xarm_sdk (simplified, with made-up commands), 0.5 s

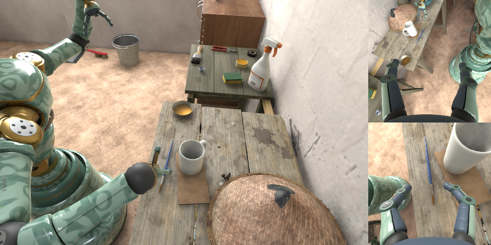R 411 -296 94, 37 53 -76, 82 -57 1, 46, tips 0 -32 96, 0 25 97. L 343 181 315, 6 -81 -59, -94 15 -29, 83, tips 0 50 96, 0 -49 97. Camera 342 -634 655, 26 63 -73, 93 -36 3
right.set_servo_cartesian([410.9, -296.2, 93.8, 179.5, -40.3, 55.5])
right.set_gripper_position(471)
right.move_thumb(0.0, -32.0, 96.4)
right.move_index(0.0, 25.0, 96.8)
left.set_servo_cartesian([342.8, 181.2, 315.0, -153.3, -49.0, -119.6])
left.set_gripper_position(850)
left.move_thumb(0.0, 49.7, 96.4)
left.move_index(0.0, -49.4, 96.7)

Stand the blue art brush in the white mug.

right.set_servo_cartesian([417.0, -287.6, 44.0, 179.6, -39.9, 59.2])
right.set_gripper_position(263)
right.move_thumb(0.0, -22.2, 96.5)
right.move_index(0.0, 21.8, 96.8)
left.set_servo_cartesian([342.9, 180.9, 315.1, -153.2, -49.0, -119.7])
